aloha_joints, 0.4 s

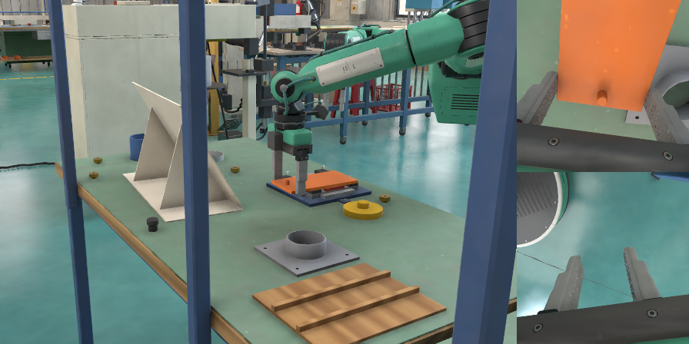R joints 88 42 -88 126 -92 91 1, 444 -138 922, 1 0 -100, 99 -12 1, 42. L joints 0 103 -18 98 101 -71 46, 442 635 889, 0 0 -100, -67 75 0, 87. Torso joints 574. Base. Camera 210 1824 1262, 23 -93 -28, -97 -25 1
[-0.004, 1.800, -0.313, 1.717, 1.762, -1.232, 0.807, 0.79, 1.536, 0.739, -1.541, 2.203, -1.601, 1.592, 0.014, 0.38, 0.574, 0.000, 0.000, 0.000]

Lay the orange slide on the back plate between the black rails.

[-0.388, 1.819, 0.099, 1.787, 1.745, -1.227, 0.678, 0.70, 1.536, 0.741, -1.541, 2.203, -1.600, 1.591, 0.012, 0.38, 0.574, 0.000, 0.000, 0.000]
